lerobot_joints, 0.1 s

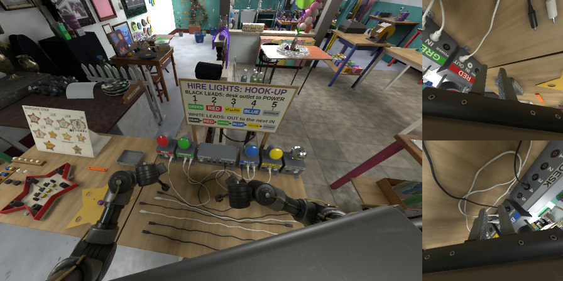R joints 11 28 -50 127 -29 -107 147, 389 -200 114, 51 -26 -82, 81 45 37, 21. L joints 18 12 -21 106 -61 -88 107, 534 177 115, 54 7 -84, -35 93 -15, 21. Torso joints 936. Base. Camera 126 -17 769, 65 -14 -75, -21 -98 0
{"right_j1.pos": 11.1, "right_j2.pos": 28.0, "right_j3.pos": -50.4, "right_j4.pos": 127.0, "right_j5.pos": -29.3, "right_j6.pos": -107.0, "right_j7.pos": 147.3, "right_grip.pos": 19, "left_j1.pos": 17.8, "left_j2.pos": 12.3, "left_j3.pos": -21.5, "left_j4.pos": 105.6, "left_j5.pos": -61.2, "left_j6.pos": -87.6, "left_j7.pos": 106.9, "left_grip.pos": 19, "t1.pos": 935.7, "forward.pos": 0.0, "left.pos": 0.0, "turn_left.pos": 0.0}

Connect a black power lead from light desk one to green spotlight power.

{"right_j1.pos": 5.2, "right_j2.pos": 32.4, "right_j3.pos": -46.7, "right_j4.pos": 130.6, "right_j5.pos": -24.3, "right_j6.pos": -108.7, "right_j7.pos": 148.6, "right_grip.pos": 19, "left_j1.pos": 16.6, "left_j2.pos": 12.7, "left_j3.pos": -24.7, "left_j4.pos": 107.1, "left_j5.pos": -56.0, "left_j6.pos": -93.0, "left_j7.pos": 111.7, "left_grip.pos": 19, "t1.pos": 935.8, "forward.pos": -0.1, "left.pos": 0.0, "turn_left.pos": 0.0}
